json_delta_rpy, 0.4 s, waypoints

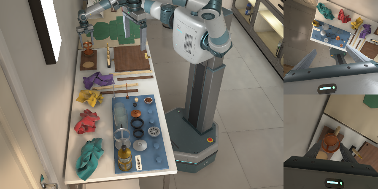R 468 -787 110, 0 0 -100, -99 15 0, 77. L 584 141 647, 0 0 -100, 0 -100 0, 128. Base. Camera 1216 1159 1377, -41 -62 -67, -83 56 -1

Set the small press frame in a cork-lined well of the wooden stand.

{"right": {"position": {"x": -0.1, "y": 5.7, "z": -16.0}, "rotation": {"roll": -6.0, "pitch": 0.8, "yaw": 0.4}, "grip": 0.54}, "left": {"position": {"x": 0.0, "y": 0.1, "z": 0.0}, "rotation": {"roll": -0.1, "pitch": 0.0, "yaw": 0.0}}, "base": {"forward": 0.0, "left": 0.1, "turn_left": 0.0}}
